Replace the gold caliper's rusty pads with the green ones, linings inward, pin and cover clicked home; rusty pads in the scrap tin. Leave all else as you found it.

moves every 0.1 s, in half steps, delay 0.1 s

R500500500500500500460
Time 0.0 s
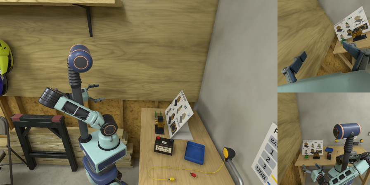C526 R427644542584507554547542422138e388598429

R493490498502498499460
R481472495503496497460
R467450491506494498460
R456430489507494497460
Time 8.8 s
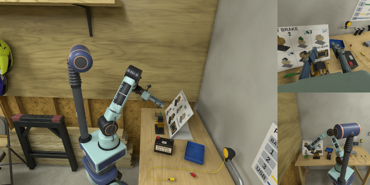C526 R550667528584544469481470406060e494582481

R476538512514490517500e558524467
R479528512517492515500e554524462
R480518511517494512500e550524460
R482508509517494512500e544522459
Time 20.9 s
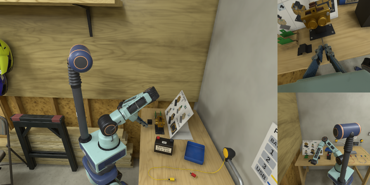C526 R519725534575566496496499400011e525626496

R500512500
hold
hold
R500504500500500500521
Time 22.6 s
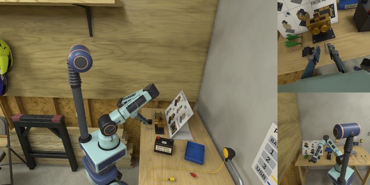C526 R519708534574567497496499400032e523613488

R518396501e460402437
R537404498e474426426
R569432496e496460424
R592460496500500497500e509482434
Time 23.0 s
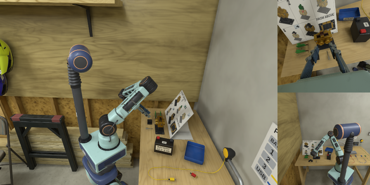C526 R527689533574567497496499400044e518597473

R600488497e517500448
R592512496500500497500e521514465
R560538498e524526491
R530552499e524532511
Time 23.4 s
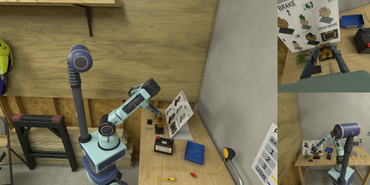C526 R546691533575566496496499400044e522600465

R507548502
R500538500
R499520498
R500506500
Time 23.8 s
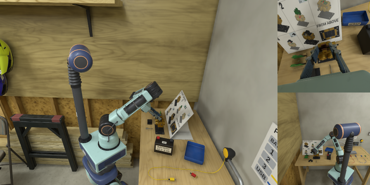C526 R546699533575566497496499400044e525604468

hold
R500500500500500500460
R500500500500500500460
R500500500500500500460
R500500500500500500464
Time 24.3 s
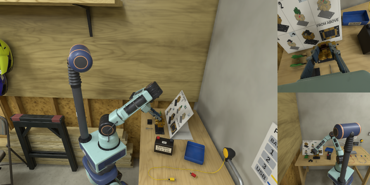C526 R546699533575566497496500400036e525604468

hold
hold
hold
hold
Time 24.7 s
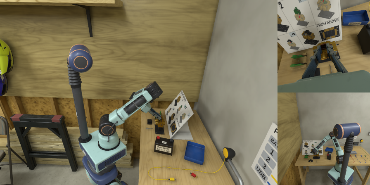C526 R546699533575566497496500400021e525604468

R500484500
R500466500
R500444500e482470474
R499430498e477464468
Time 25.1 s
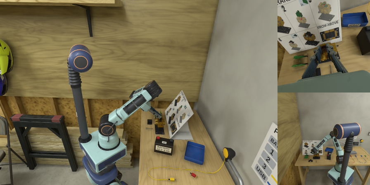C526 R546692533575566497496500400021e523600465

R501422492e472460461
R505426481500502500500e471460451
R515450452501504504500e477468429
R524476424501504507500e482478410
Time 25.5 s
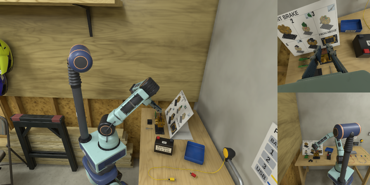C526 R547678530574567497496500400021e518594458

R529494405501504507500e484488397
R529502402499506508500e484498397
R531506404500506510500e481506397
R532508403500506510500e479512394
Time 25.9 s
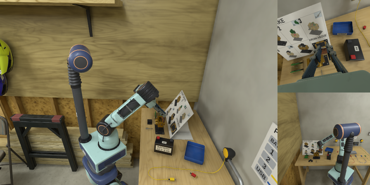C526 R554677507569572495492500400021e513591430

R535506403500506510500e476518399
R541506403500506510500e472524402
R547504408500506510500e474526413
R554502411500508510500e476530422
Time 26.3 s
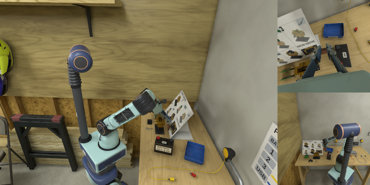C526 R563679487562578493488501401021e507597409

R560502418502508512500
R566500422502506512500
R575498427500506510500
R580498436500506510500e507530477
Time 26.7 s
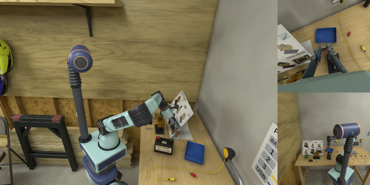C526 R577679470555583491483501401021e504603397

R585502442500508510500e520534487
R584510445502508509500
R576530454501506507500
R566554460501504507500
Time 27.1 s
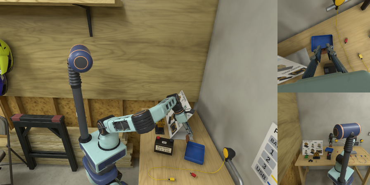C526 R593681459548587490479500402021e507608396

R547576472501502504500e533548497
R526582484501502502500e528546493
R509568495e519534495
R501546502
